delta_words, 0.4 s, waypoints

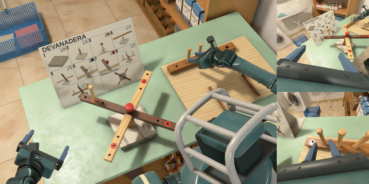R 213 1193 994, -54 62 57, 73 1 69, 38. L -322 956 460, 10 48 87, 88 36 -30, 110. Base. Camera 1291, -3 83 56, 100 4 0

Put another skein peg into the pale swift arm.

R left 25 down 28 away 27 tipright 1 close 4 L right 0 B500500500
